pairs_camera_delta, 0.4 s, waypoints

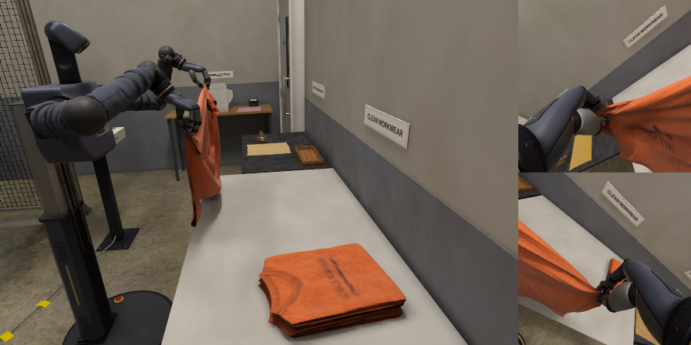R -232 -142 1096, 5 93 36, 100 -7 3, 1, tips 15 34 125, 22 50 126, 5 51 126, -12 47 122, -28 49 109. L -261 -399 1527, 32 88 35, -95 32 6, 0, tips 16 -49 121, 19 -62 127, 3 -56 125, -13 -52 122, -27 -53 109. Base. Camera 1499, -5 -93 -36

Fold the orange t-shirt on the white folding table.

R: position x=-2 y=-1 z=+0 rotation rx=-0.1 ry=-0.7 rz=-0.2 grip=-1 thumb thumb_x=+4 thumb_y=+33 thumb_z=-15 index index_x=-4 index_y=-17 index_z=-8 middle middle_x=+0 middle_y=-11 middle_z=-6 ring ring_x=+0 ring_y=+0 ring_z=+0 little little_x=+0 little_y=+1 little_z=+0 | L: position x=-2 y=-3 z=-1 rotation rx=+0.0 ry=-0.3 rz=-0.7 thumb thumb_x=+3 thumb_y=-20 thumb_z=-11 index index_x=+1 index_y=+21 index_z=-8 middle middle_x=+1 middle_y=+7 middle_z=-4 ring ring_x=+0 ring_y=+0 ring_z=+0 little little_x=+0 little_y=-1 little_z=+0 | base forward=+0 left=+0 turn_left=+0.0
